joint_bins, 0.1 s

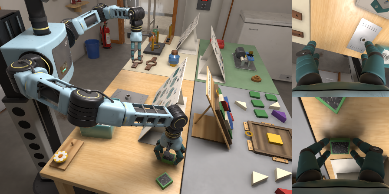R joints 90 38 -112 59 -78 71 39, 586 -318 23, 0 0 -100, -93 35 1, 55, tips 19 -34 131, 19 37 131, -19 35 131, -19 -35 131. L joints 110 61 -95 109 -77 98 -41, 442 254 228, 0 0 -100, 0 -100 0, 112, tips 19 66 131, 19 -66 131, -19 -66 131, -19 66 131. Torso joints 621. Base. Camera 453 -823 697, 4 81 -59, 100 -3 3

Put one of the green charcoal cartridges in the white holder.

128 128 128 128 128 128 128 105 128 129 128 128 127 128 128 127 128 128 129 128 128 128 128 128 128 128 128 255 128 128 128 128 128 128 128 128 128 128 128 128 128 128 128 128
